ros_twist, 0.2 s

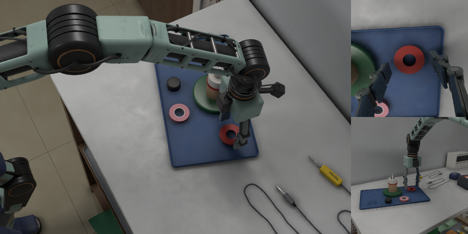R 688 -125 46, 0 -1 -100, 0 -100 1, 73. Camera 320 -605 1143, 20 44 -87, 93 -36 3

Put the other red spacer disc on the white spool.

twist: {linear: {x: 0.002, y: -0.001, z: -0.051}, angular: {x: 0.01, y: -0.02, z: 0.00}}
gripper: {position: 0.072}
